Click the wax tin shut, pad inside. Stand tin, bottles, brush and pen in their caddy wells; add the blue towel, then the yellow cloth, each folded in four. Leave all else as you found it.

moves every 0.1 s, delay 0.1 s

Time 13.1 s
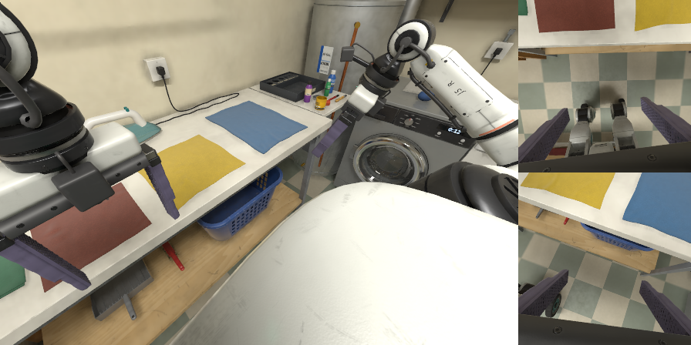C542 R545578369468593520554500584128e610552306 L451571288500600500561500579128e411509225 E448543

B500500423
B500500421
B500500421
B500500423
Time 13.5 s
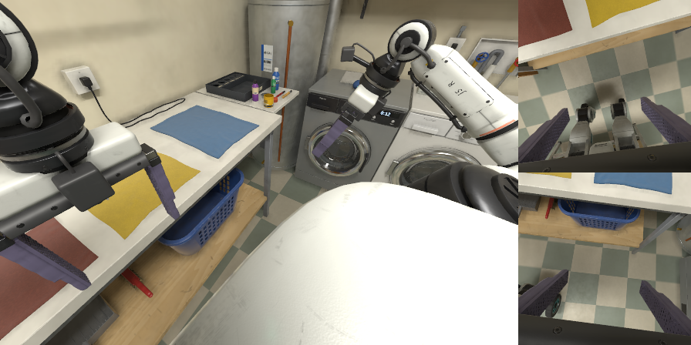C542 R546578369468593520554500584128e610552306 L451571288500600500561500579128e411509225 E448543

B500500425
B500500427
B500500432
B500500437
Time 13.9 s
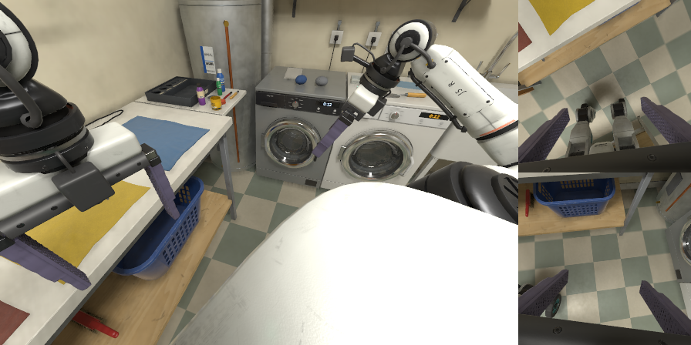C542 R546578369468593520554500584128e610552306 L451571288500600500561500579128e411509225 E448543

B500500444
B500500451
R499500500 B500500459
B500500467
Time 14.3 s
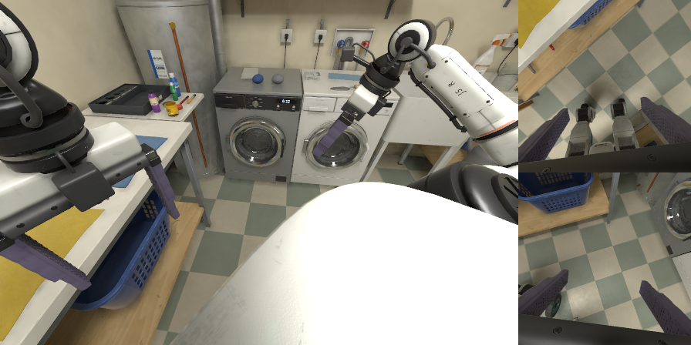C542 R546578369468593520554500584128e610552306 L451571288500600500561500579128e411509225 E448543

B500500476
R499500500 L499500499 B500500486
hold
R499500500 B500500499
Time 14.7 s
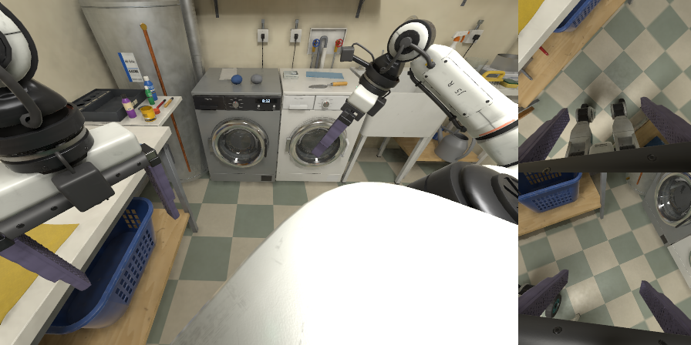C542 R545578369468593520554500584128e610552306 L451571288500600500561500579128e411509225 E448543

B500500498
R500500500500499500500 B500500496
B500500494
B500500493
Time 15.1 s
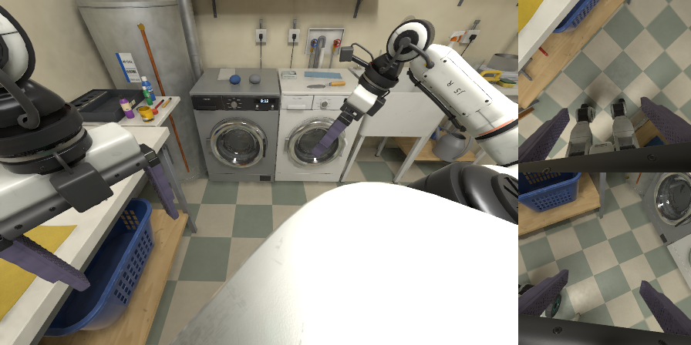C542 R545578369468593520554500584128e610552306 L451571288500600500561500579128e411509225 E448543

B500500492
B500500491
B500500489
B500500488
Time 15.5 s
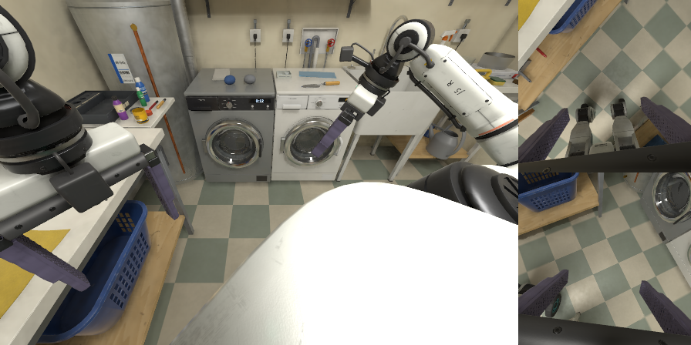C542 R545578369468593520553500585128e610552306 L451571288500600500561500579128e411509225 E448543

B500500487
B500500486
B500500485
B500500485
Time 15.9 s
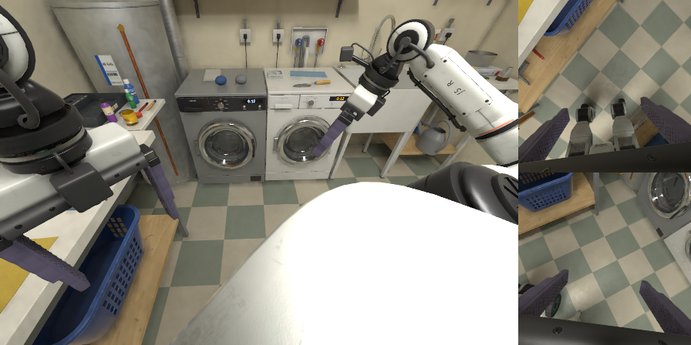C542 R545578369468593520553500585128e610552306 L451571288500600500561500579128e411509225 E448543

B500500484
B500500484
B500500483
B500500483
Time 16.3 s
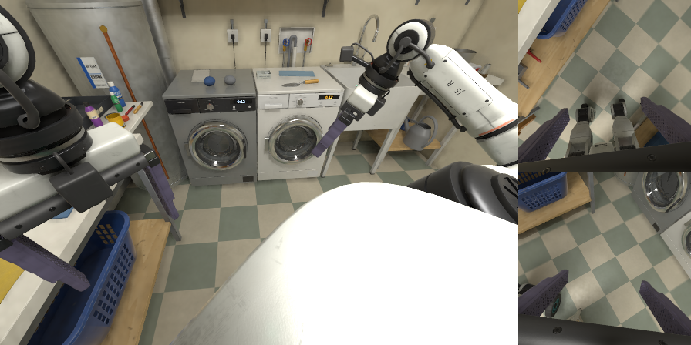C542 R545578369468593520553500585128e610552306 L451571288500600500561500579128e411509225 E448543

B500500483
B500500483
B500500483
B500500483
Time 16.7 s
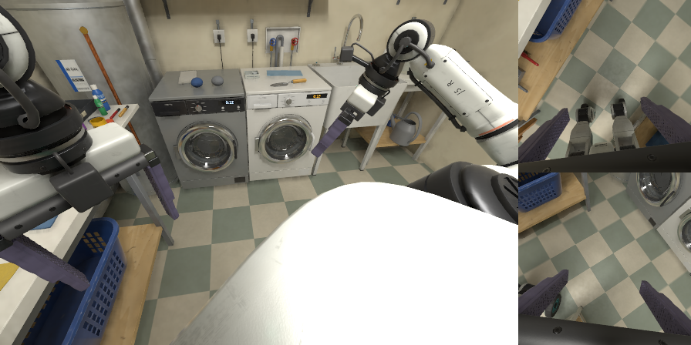C542 R545578369468593520553500585128e610552306 L451571288500600500561500579128e411509225 E448543

B500500483
B500500484
B500500485
B500500486
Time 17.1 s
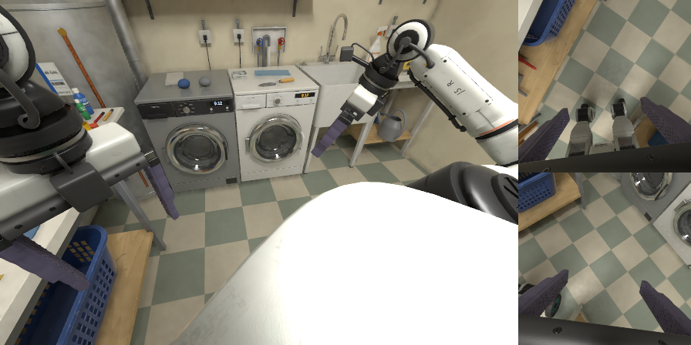C542 R545578369468593520553500585128e610552306 L451571288500600500561500579128e411509225 E448543

B500500487
B500500488
B500500489
B500500490
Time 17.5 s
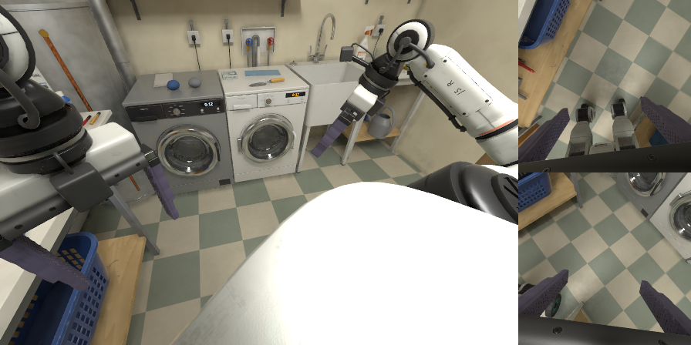C542 R545578369468593520553500585128e610552306 L451571288500600500561500579128e411509225 E448543

B500500491
B500500492
B500500494
B500500495
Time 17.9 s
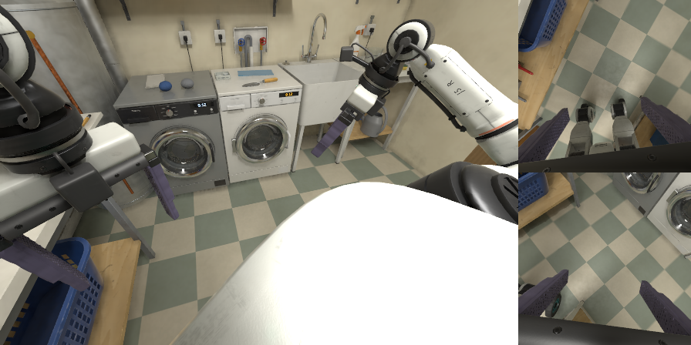C542 R545578369468593520553500585128e610552306 L451571288500600500561500579128e411509225 E448543

hold
B500500499
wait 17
B501500499
B506500498
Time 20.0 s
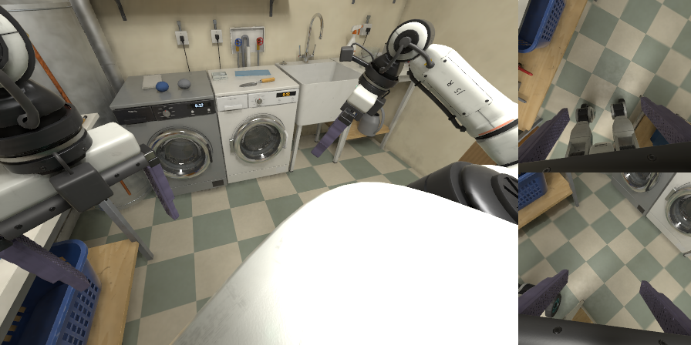C542 R545578369468593520553500585128e610552306 L451571288500600500561500579128e411509225 E448543

B512500495
B518500492
B524500489
B530500486
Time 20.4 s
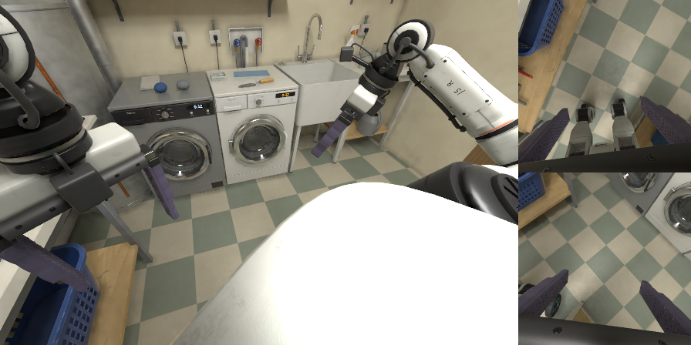C542 R545578369468593520553500585128e610552306 L451571288500600500561500579128e411509225 E448542

B536499484
B541499482
B546499480
R500500500 B550499478
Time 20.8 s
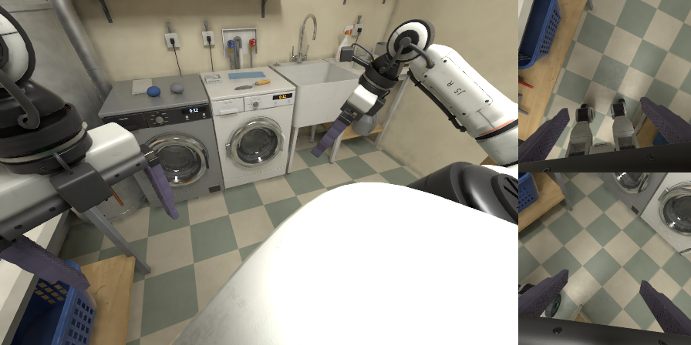C542 R545578369468593520553500585128e610552306 L451571288500600500561500579128e410509225 E448542

B555499476
B558499474
B562498472
B565498471
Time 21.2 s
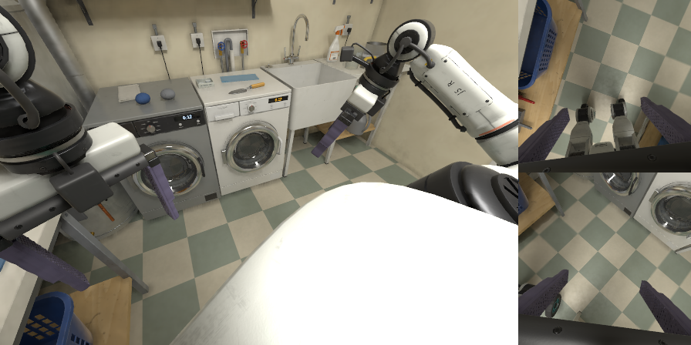C542 R545577369468593520553500585128e610552306 L451571288500600500561500579128e411509225 E448542

B567498470
B568498469
R501500500 B570498468
B571498468
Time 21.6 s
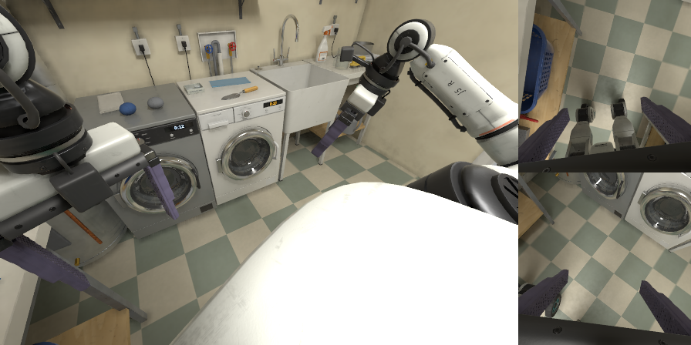C542 R545577369468593520553500585128e610552306 L451571288500600500561500579128e411509225 E448543

B572498468
B571498468
B570498469
B569498469
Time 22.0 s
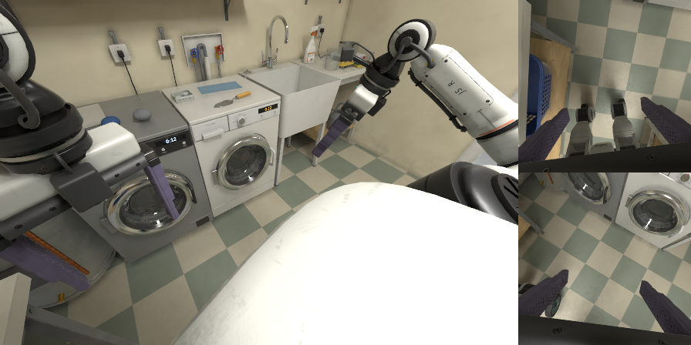C542 R545577369468593520553500585128e610552306 L451571288500600500561500579128e411509225 E448543

B568498470
B565498471
B562498472
B559499474
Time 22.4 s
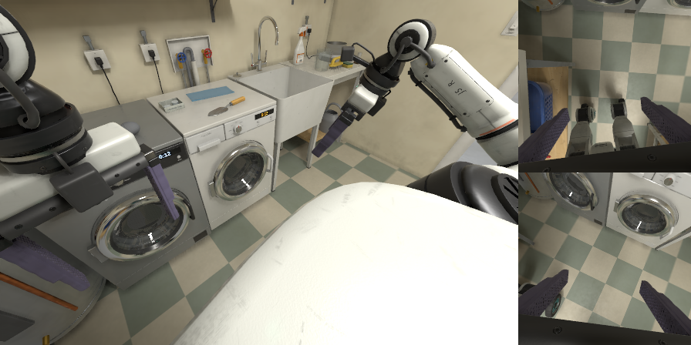C542 R545577369468593520553500585128e610552306 L451571288500600500561500579128e411509225 E448543

B555499475
L500500500 B550499477
R500500500 B546499479
B541499482
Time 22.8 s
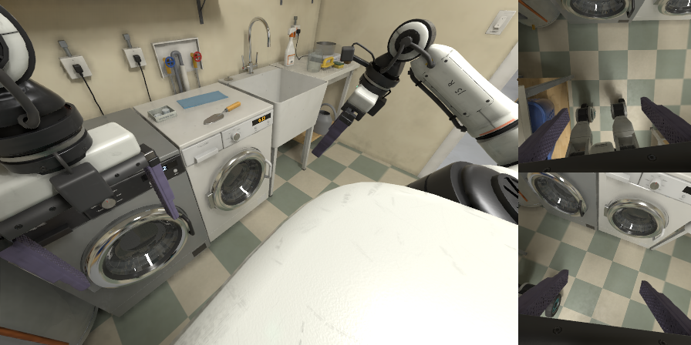C542 R545577369468593520553500585128e610552306 L451571288500600500561500579128e411509225 E448543

R499500500 B536499484
B531500486
B525500489
B519500492
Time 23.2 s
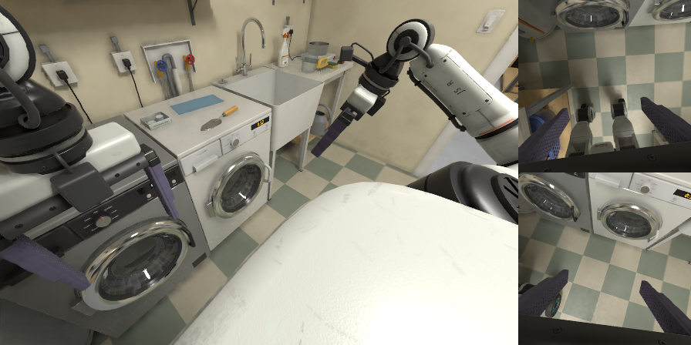C542 R545578369468593520553500585128e610551306 L451571288500600500561500579128e411509225 E448543

B513500494
B507500497
B502500501
B499500505
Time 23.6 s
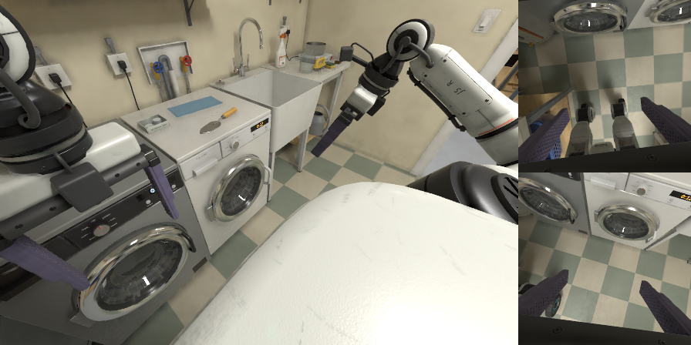C542 R545578369468593520553500585128e610551306 L451571288500600500561500579128e411509225 E448543

B499500510
B500500516
B501500522
R499500500 L499500500 B501500528
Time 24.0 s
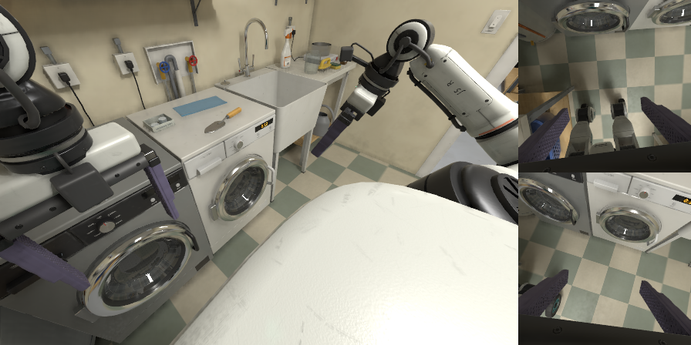C542 R545578369468593520553500585128e610552306 L451571288500600500561500579128e410509225 E448543

B500500533
B500500538
R500500500 L500500499 B500500543
B500500548
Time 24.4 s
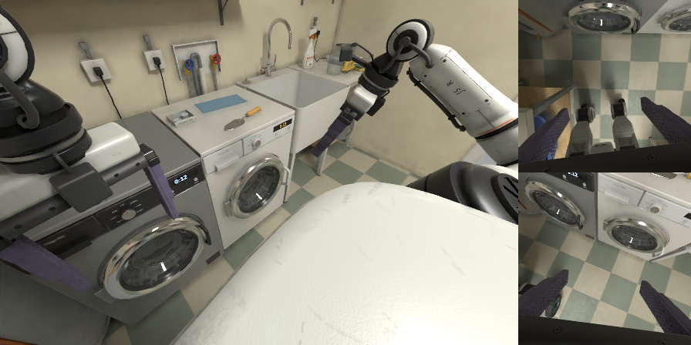C542 R545578369468593520553500585128e610551306 L451571288500600500561500579128e410509225 E448543

R499500500 B500500552
B500500556
B500500560
B500500564
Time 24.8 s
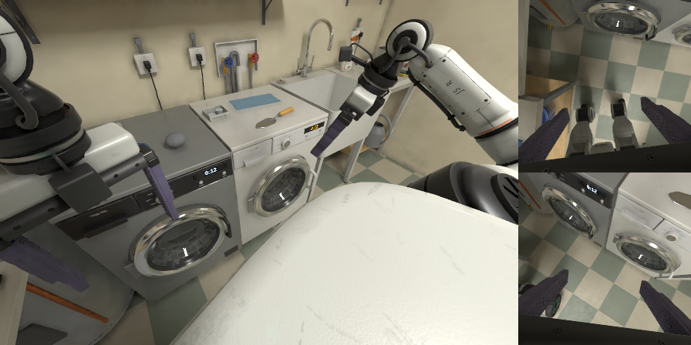C542 R545578369468593520553500585128e610551306 L451571288500600500561500579128e410509224 E448543

B500500568
B500500571
B500500574
R499500500 B500500576
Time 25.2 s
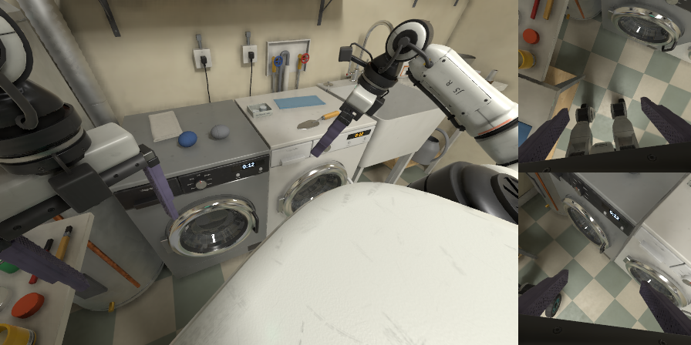C542 R545578369468593520553500585128e610551306 L451571288500600500561500579128e410509224 E448543

L499500499 B500500578
B500500580
L500500500 B500500582
B500500583
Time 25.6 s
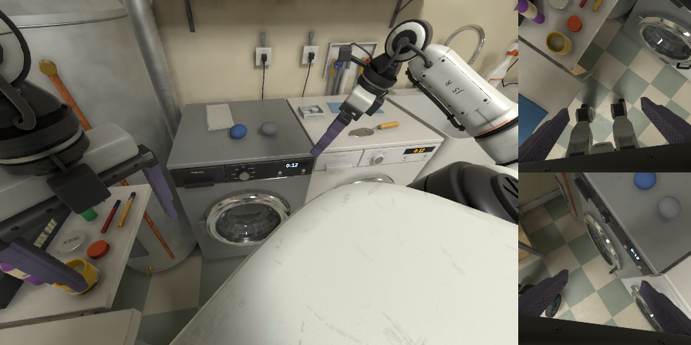C542 R544578369468593520553500585128e610551307 L451571287500600500561500579128e410509224 E448543

B500500583
B500500583
B500500584
B500500583
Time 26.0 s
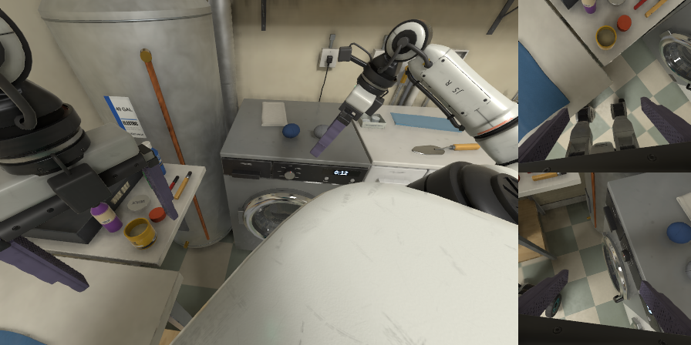C542 R544578369468593520553500585128e610551307 L451571288500600500561500579128e410509224 E448543

B500500582
B500500581
B500500579
B500500577
